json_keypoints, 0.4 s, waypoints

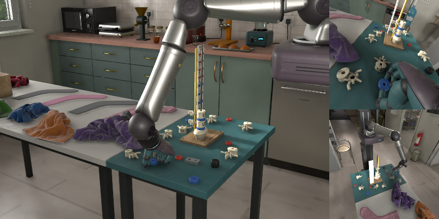R 504 162 -3, 32 -11 -94, -32 -95 0, 15, tips 17 25 107, 17 67 108, 6 44 67, -10 40 59, -21 40 54. Base. Camera -64 1127 561, 45 -83 -32, -88 -47 -1
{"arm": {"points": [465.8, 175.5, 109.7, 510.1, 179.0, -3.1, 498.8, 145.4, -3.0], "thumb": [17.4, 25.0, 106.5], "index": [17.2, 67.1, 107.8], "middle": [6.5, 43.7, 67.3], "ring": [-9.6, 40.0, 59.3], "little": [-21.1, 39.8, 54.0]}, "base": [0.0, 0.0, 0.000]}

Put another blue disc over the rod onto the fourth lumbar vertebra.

{"arm": {"points": [462.6, 173.7, 130.3, 505.8, 169.6, 18.0, 499.1, 149.8, 18.1], "thumb": [17.1, 29.9, 104.7], "index": [18.3, 60.0, 105.3], "middle": [6.5, 43.7, 64.1], "ring": [-9.6, 40.5, 57.6], "little": [-21.1, 40.9, 51.9]}, "base": [-0.7, 0.2, 0.000]}
